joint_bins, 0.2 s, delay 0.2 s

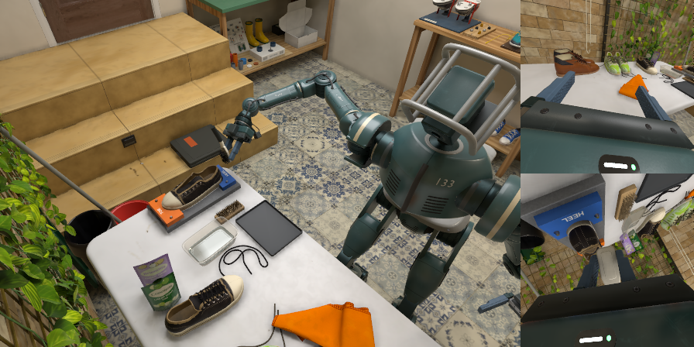R joints 81 124 -94 95 -28 46 123, 311 -614 882, 82 23 -52, -10 96 27, 32. L joints -26 18 58 142 101 -64 136, 326 337 939, 88 -47 -7, -48 -87 -10, 110. Torso joints 252. Base. Camera 931 163 1759, -51 -50 -70, -69 72 -1

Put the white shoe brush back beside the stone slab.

125 118 142 129 105 131 99 0 128 129 128 128 128 128 129 255 127 128 128 128
